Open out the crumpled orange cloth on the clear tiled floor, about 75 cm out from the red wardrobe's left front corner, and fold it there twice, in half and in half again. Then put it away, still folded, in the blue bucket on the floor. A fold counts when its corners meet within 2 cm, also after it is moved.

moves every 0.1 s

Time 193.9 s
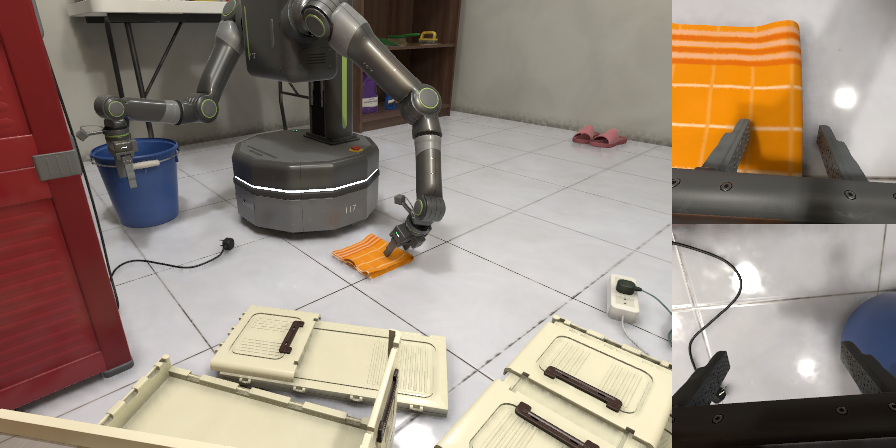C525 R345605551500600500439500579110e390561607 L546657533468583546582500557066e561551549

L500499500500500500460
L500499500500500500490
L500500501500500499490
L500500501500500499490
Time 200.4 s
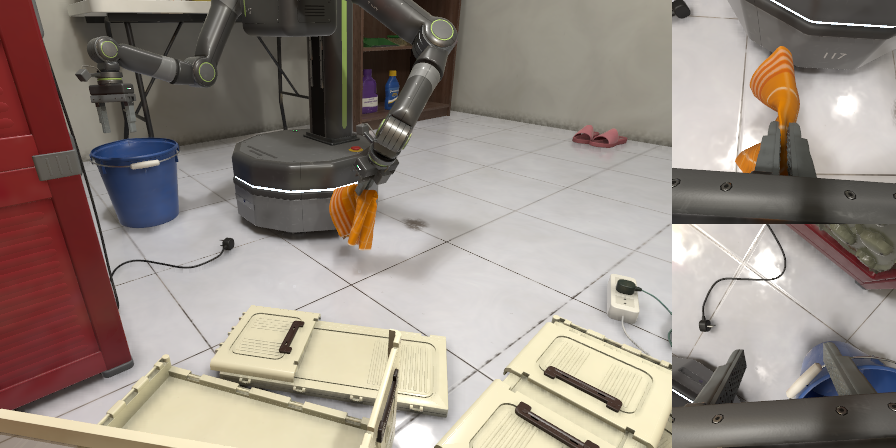C525 R347568554503599487401505515076e392533613 L516602519468582547582499557006e565511540

R502492503495475501500 L457486485
R502493504495475501500 L456486485500499501500
R502493504495475500500 L456486484
R502492504495475500500 L457486484500499500500
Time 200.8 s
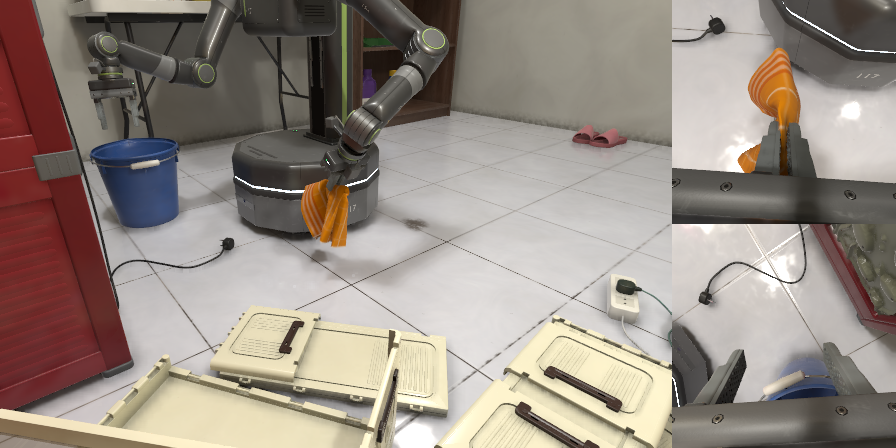C525 R347565555509598482403504477076e390534616 L496597512467582547581499559006e558516533

R501492503495475501500 L457486485499498500500
R501493503496476501500 L457486485
R502493503496480500500 L456485486
R502495503497486500500 L456486487500499501500
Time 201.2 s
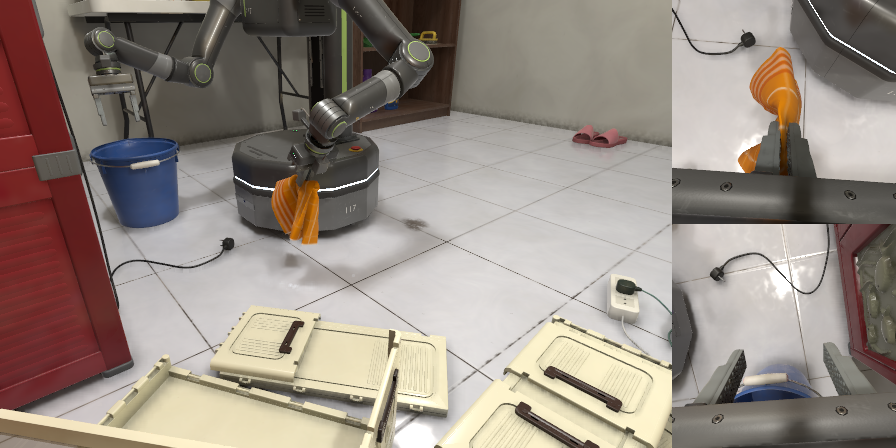C525 R348562556515597480417501444076e387533617 L477591505466582546580500560006e547523527

R501498502499493500500 L455487488
R500499501500498500500 L455488490
L454488493
L454488495500499500500
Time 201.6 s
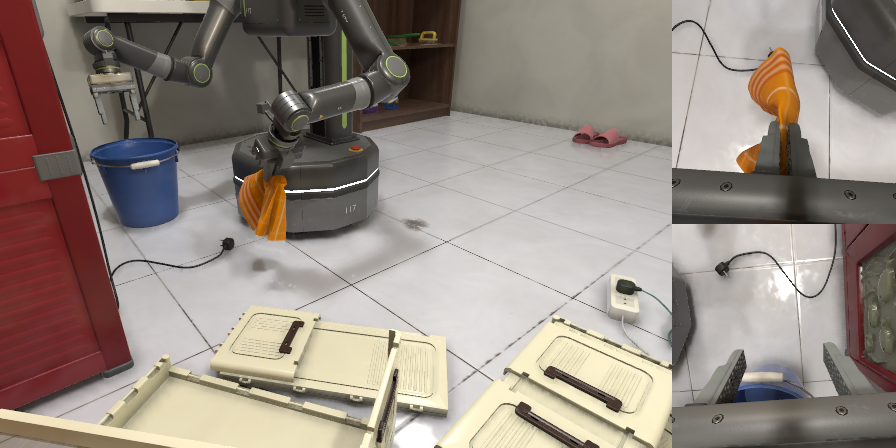C525 R348562556516597480421500439076e386533618 L460586501466582545580500560006e531531522

L453489497500499501500
L453490499
L453491502
L453491504
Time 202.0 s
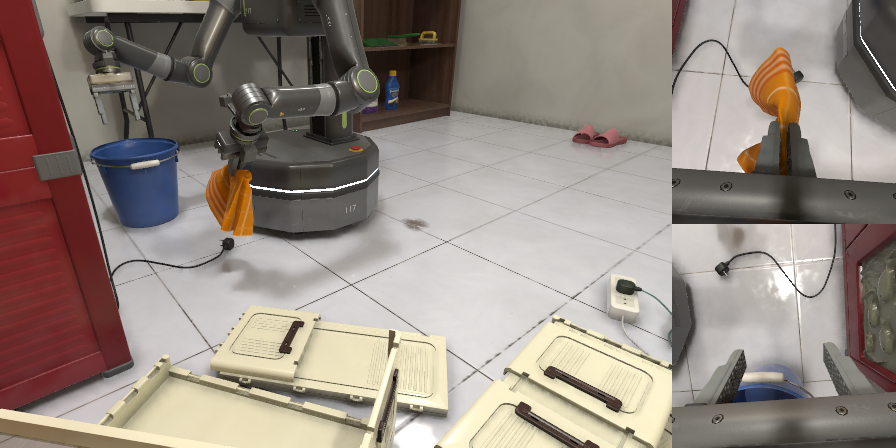C525 R348562556516597480421500439076e386533618 L437582500465582546579500561006e513537520

L453492506
L453493507
L454493510
L454493512
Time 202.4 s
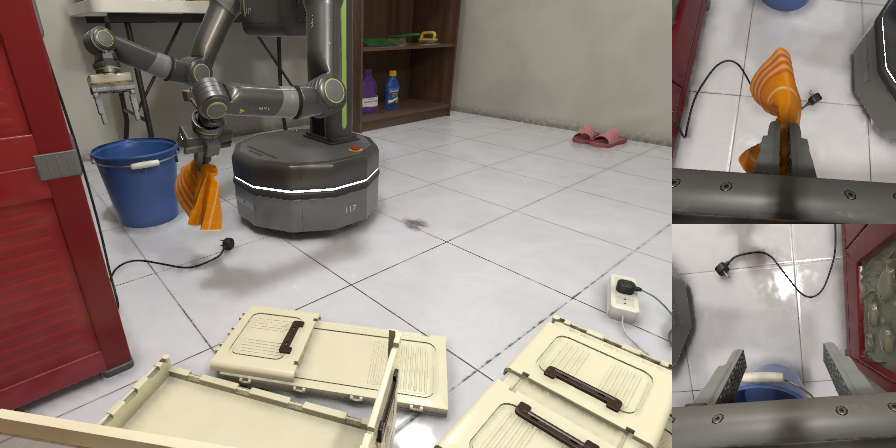C525 R348562556516597480421500439076e387533618 L416579503465582546579500561006e493540522

L455494514
L456494517499499500500
L460495518
L464496519
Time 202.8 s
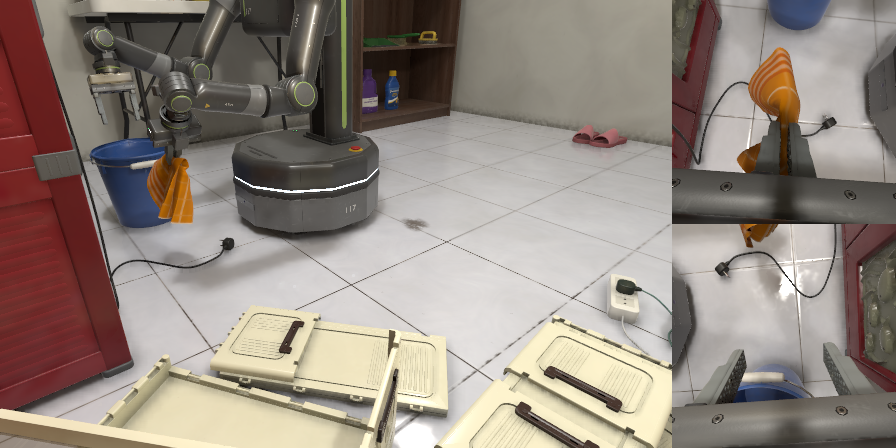C525 R348562556516597480421500439076e387533618 L398577509465582545579500562006e475540527

L467497521
L468497523
L470498524
L471498526500500500500
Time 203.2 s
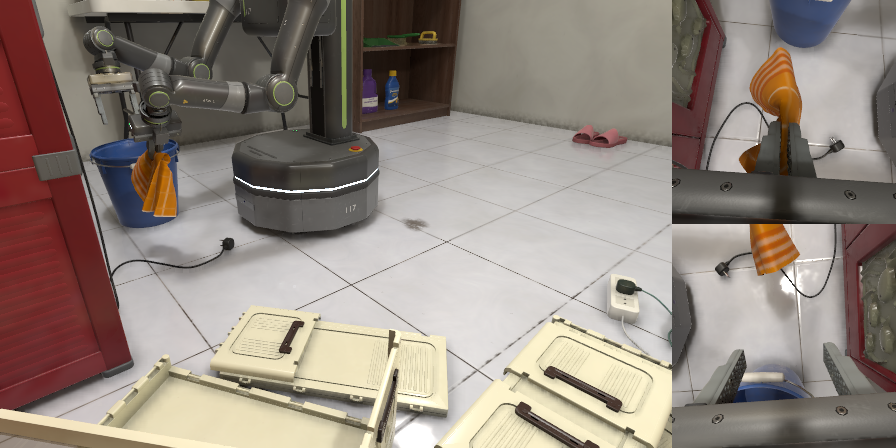C525 R348562557516597480421500439076e387533618 L384576518465582545579500562006e463539534

L472498528
L473499529501500500500
L474499528
L474499527500500501500
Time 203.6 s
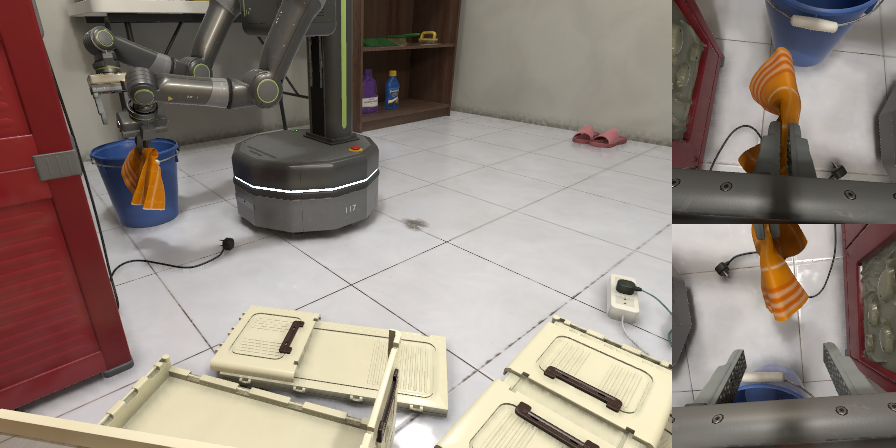C525 R348562557516597480421500439076e387533618 L370576532465582546579499561006e453537542

L478498524
L483498519
L491499511
L497499504
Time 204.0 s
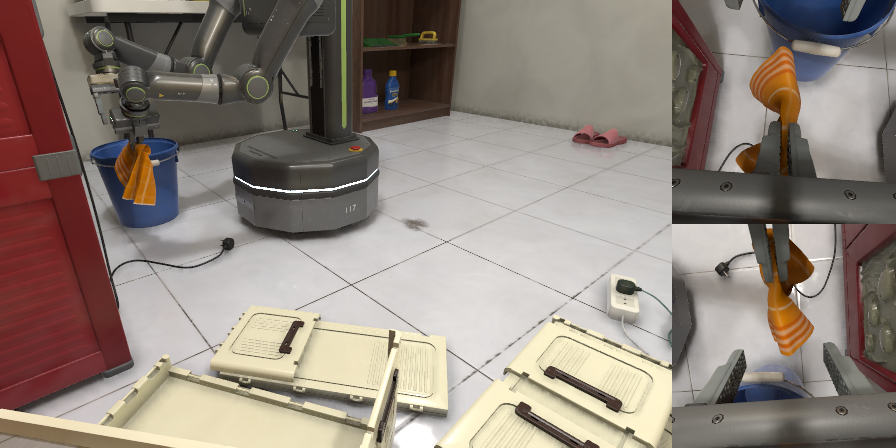C525 R348562557516597480421500439076e387533618 L362576540465582546579500561006e447535547

hold
hold
hold
hold
